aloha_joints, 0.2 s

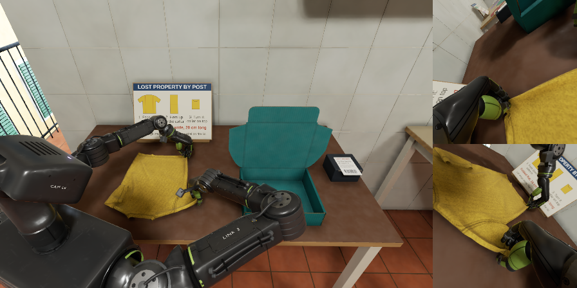R joints 107 44 -120 114 77 -34 28, 460 -95 815, 1 1 -100, 64 77 1, 27, tips 15 26 125, 21 68 125, 4 68 125, -12 69 122, -28 71 109. L joints 85 12 -83 34 106 -59 -41, 681 75 823, 0 -1 -100, -56 83 -1, 0, tips 17 -46 122, 21 -59 127, 3 -50 124, -12 -48 121, -27 -50 109. Torso joints 294. Base. Camera -100 -420 1572, 74 31 -60, 38 -92 -1
[1.482, 0.203, -1.451, 0.591, 1.848, -1.028, -0.716, 0.00, 0.017, -0.046, 0.122, 0.021, -0.059, 0.127, 0.003, -0.050, 0.124, -0.012, -0.048, 0.121, -0.027, -0.050, 0.109, 1.876, 0.771, -2.097, 1.997, 1.338, -0.586, 0.486, 0.28, 0.015, 0.026, 0.125, 0.021, 0.068, 0.125, 0.004, 0.068, 0.125, -0.012, 0.069, 0.122, -0.028, 0.071, 0.109, 0.294, 0.000, 0.000, 0.000]

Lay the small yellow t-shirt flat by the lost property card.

[1.482, 0.202, -1.451, 0.589, 1.848, -1.028, -0.717, 0.00, 0.022, -0.081, 0.099, 0.019, -0.028, 0.112, 0.004, -0.042, 0.119, -0.012, -0.048, 0.122, -0.027, -0.050, 0.109, 1.873, 0.769, -2.098, 1.996, 1.336, -0.586, 0.488, 0.17, 0.016, 0.038, 0.122, 0.021, 0.064, 0.124, 0.004, 0.066, 0.124, -0.012, 0.063, 0.122, -0.028, 0.065, 0.109, 0.294, 0.000, 0.000, 0.000]
